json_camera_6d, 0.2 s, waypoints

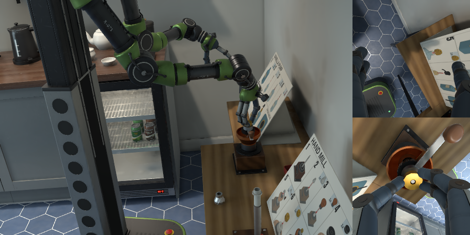R 275 13 1634, 2 92 39, -73 28 -63, 19, tips 0 -18 145, 12 18 146, -12 18 146. L 217 -274 2127, 50 72 48, 75 -9 -65, 126, tips 0 75 145, 12 -74 147, -12 -74 147. Base. Camera 974, -10 -88 -45
{"right": {"position": [0.275, 0.013, 1.634], "rotation": [0.688, 0.267, -0.675, -0.726, 0.281, -0.628], "gripper": 0.019, "thumb": [0.000, -0.018, 0.145], "index": [0.012, 0.018, 0.146], "middle": [-0.012, 0.018, 0.146]}, "left": {"position": [0.217, -0.274, 2.127], "rotation": [0.428, -0.691, 0.583, 0.752, -0.086, -0.653], "gripper": 0.126, "thumb": [0.000, 0.075, 0.145], "index": [0.012, -0.074, 0.147], "middle": [-0.012, -0.074, 0.147]}, "base": [0.000, 0.000, 0.000]}

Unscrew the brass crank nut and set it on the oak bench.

{"right": {"position": [0.273, 0.011, 1.633], "rotation": [0.975, 0.002, -0.223, -0.208, 0.365, -0.907], "gripper": 0.004, "thumb": [0.000, 0.015, 0.126], "index": [0.012, -0.008, 0.134], "middle": [-0.012, -0.008, 0.134]}, "left": {"position": [0.216, -0.275, 2.127], "rotation": [0.427, -0.691, 0.583, 0.752, -0.086, -0.654], "gripper": 0.126, "thumb": [0.000, 0.075, 0.145], "index": [0.012, -0.074, 0.147], "middle": [-0.012, -0.074, 0.147]}, "base": [0.000, 0.000, 0.000]}
